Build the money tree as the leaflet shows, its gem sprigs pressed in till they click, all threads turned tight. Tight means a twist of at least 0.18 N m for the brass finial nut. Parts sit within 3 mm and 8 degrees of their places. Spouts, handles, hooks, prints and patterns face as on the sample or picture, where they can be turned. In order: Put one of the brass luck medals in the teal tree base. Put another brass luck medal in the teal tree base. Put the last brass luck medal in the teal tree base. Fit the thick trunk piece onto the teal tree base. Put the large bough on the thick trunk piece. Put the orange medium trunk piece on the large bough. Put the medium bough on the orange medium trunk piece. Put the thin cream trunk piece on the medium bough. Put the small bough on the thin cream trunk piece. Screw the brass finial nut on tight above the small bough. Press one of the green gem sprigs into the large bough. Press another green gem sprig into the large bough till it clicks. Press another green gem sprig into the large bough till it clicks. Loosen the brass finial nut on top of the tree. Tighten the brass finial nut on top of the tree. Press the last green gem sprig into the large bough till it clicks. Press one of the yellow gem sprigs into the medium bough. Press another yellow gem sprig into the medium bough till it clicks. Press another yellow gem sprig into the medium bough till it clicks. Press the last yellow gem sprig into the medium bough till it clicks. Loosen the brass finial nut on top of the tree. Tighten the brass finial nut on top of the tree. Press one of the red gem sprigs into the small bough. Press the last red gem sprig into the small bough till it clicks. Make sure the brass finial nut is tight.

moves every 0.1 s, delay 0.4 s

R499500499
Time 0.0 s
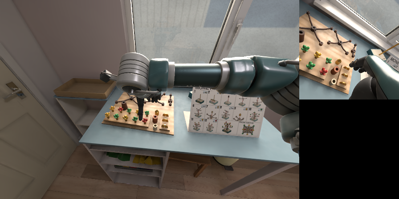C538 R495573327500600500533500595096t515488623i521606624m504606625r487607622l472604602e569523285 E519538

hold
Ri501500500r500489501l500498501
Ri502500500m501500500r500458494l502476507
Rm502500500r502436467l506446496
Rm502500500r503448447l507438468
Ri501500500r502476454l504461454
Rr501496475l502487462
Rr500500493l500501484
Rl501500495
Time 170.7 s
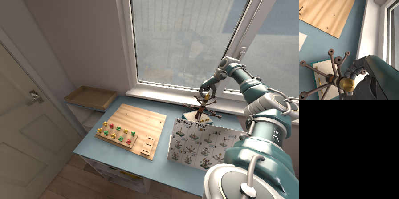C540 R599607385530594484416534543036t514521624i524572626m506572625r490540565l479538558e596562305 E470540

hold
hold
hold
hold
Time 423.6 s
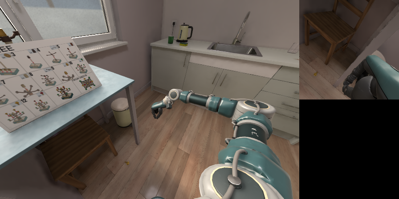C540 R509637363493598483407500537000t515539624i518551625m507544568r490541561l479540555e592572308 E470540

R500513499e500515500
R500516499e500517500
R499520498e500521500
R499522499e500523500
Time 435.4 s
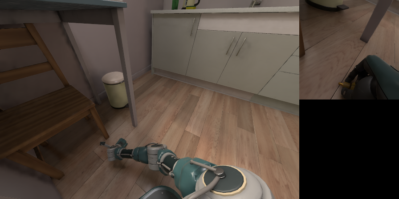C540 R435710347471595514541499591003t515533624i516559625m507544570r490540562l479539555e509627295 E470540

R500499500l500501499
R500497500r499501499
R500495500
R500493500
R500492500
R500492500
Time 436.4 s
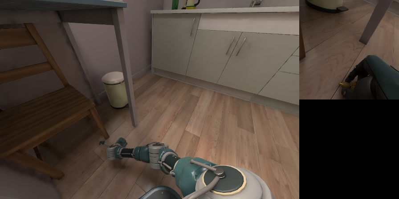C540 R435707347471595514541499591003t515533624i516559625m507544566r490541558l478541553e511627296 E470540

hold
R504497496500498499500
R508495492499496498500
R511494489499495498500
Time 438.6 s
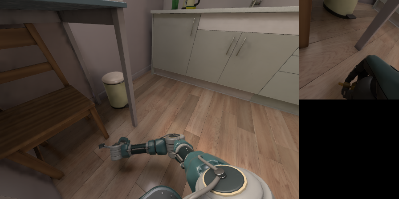C540 R447688335483599503515500599003t515533624i516559625m507544566r490541558l478541553e533623306 E470540

R510466488500489493500
R510466488500489493500
R509466489501489492500e503483513
R509466488501489492500
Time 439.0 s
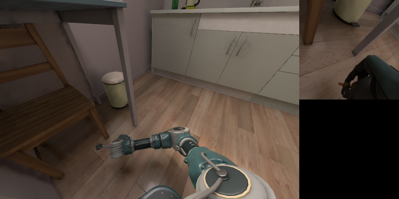C540 R452673330494600500498500600003t515534624i516558625m507545564r490543557l478541552e538617312 E470540

R510466488501489493500
R509466488502489493500
R508471489502491494500
R506478492501493495500
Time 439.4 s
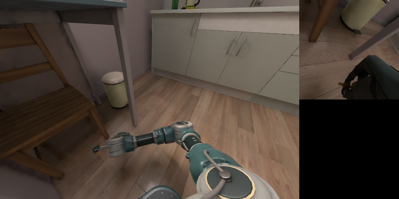C540 R456658325504600501481500598003t515534624i516558625m507545563r490543556l478542551e541610317 E470540

R503488496501496497500t501512497i502487496
R501496498t501507498i501492497
Rt501506499i501493498m500499501
Rt501507498r500500501l501499501
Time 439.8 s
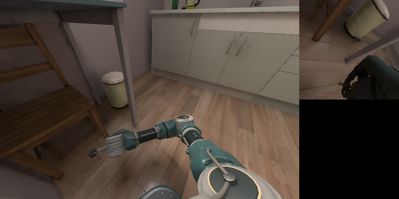C540 R461644320514599505465500594003t515534624i516558625m507545563r490543556l478542551e542605321 E470540

Rm500499502
hold
hold
R499500499
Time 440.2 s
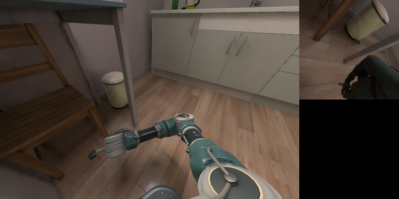C540 R462641319516598507462500593004t515533625i516558625m507545563r490543556l478542551e541603322 E470540

hold
hold
hold
R500498500
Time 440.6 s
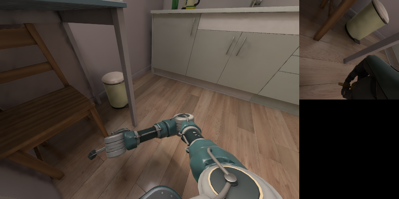C540 R462641319516598507462500593003t515533624i516558626m507544565r490543557l478541552e541604322 E470540

R500496500e500494502
R500493500e500490502
R500490499e501488500
R500486499e501486500
R499483500e501484500
R499480500e501481500
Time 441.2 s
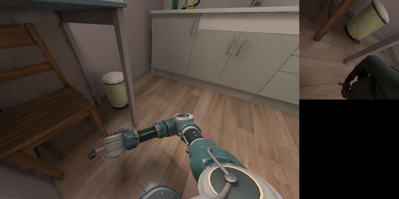C540 R462641319516598507462500593003t515533624i516558626m507544565r490543557l478541552e541603322 E470540

R500477499e501478500
R500475499e501477501
R500474500e500477501
R500475500e500478501
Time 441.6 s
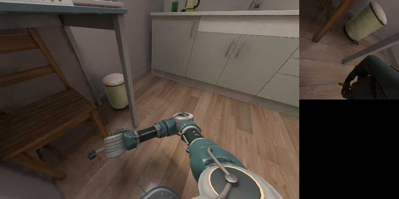C540 R462641319516598507462500593003t515533624i516558626m507544565r490543557l478541552e541603322 E470540

R500478499e500479500
R500478499e501479500
R500478499e501479500
R500478500e501479500
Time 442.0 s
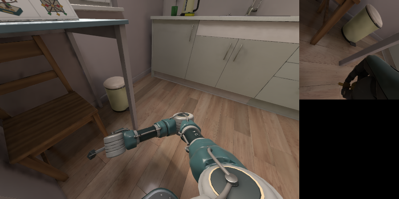C540 R462640319516598507462500593003t515533624i516558626m507544565r490543557l478541552e541601322 E470540

R500480500e501479500
R499480499e501479500
R499478499e500479500
R500479499e501479500
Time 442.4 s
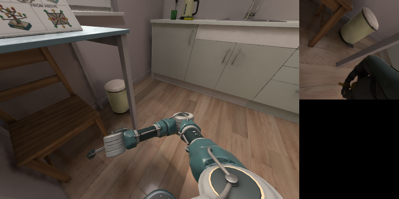C540 R462639319516598507462500593003t515533624i516558626m507544565r490543557l478541552e541602322 E470540

R500478499e501479500
R500479500e501479500
R500480499e501479500
R500479499e501479500
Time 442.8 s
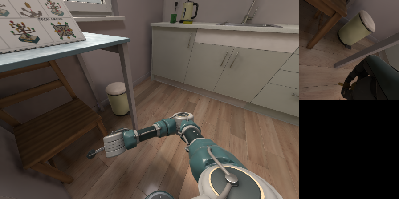C540 R462640319516598507462500593003t515533624i516558626m507544565r490543557l478541552e540602322 E470540

R500478499e501479500
R500477500e501479500
R500479500e501479500
R499480499e501479500
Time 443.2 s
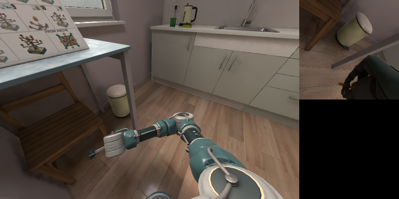C540 R462640319516598507462500593003t515533624i516558626m507544565r490543557l478541552e541602322 E470540

R499479499e501478500
R500477499e501478500
R500477499e501478500
R500478499e501478500
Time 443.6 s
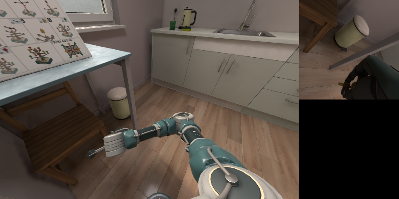C540 R462639319516598507462500593003t515533624i516558626m507544565r490543557l478541552e541602322 E470540

R500478499e501478500
R500477499e501478500
R500476499e501477501
R499478499e501478500
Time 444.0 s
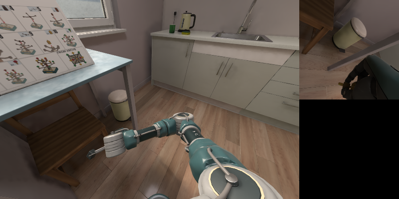C540 R462640319516598507462500593003t515533624i516558626m507544565r490543557l478541552e541603322 E470540

R499478500e501478500
R500477499e501478500
R500479499e501478500
R500478499e501478500
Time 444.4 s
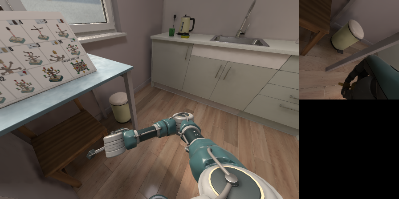C540 R462639319516598507462500593003t515533624i516558626m507544565r490543557l478541552e541602322 E470540

R500478499e501478500
R500479499e501479500
R499483499e502480500
R499486499e502482499
